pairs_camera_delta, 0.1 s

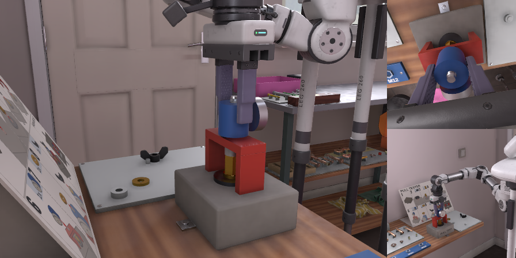R 58 -26 489, 1 97 26, -42 -23 88, 43. Camera 256, 0 -97 -25

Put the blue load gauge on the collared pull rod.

position x=+1 y=+3 z=+1 rotation rx=-0.1 ry=+0.0 rz=-0.1 grip=-9
